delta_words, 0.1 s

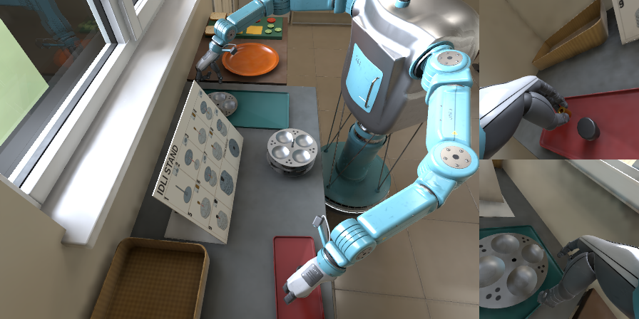R -157 746 971, 6 99 -16, -94 0 -35, 51, tips 17 -3 123, 21 93 125, 6 34 76. L 116 764 161, -4 100 -3, 81 5 59, 9, tips 15 -35 124, 25 -57 125, 6 -59 125. Base. Camera 810, -3 80 60, 100 3 0

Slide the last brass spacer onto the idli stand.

R right 0 close 1t500500500i500500500m500500500 L right 2 up 15 away 36 cw 6 close 9t502485495i498510497m499508497 B500500500
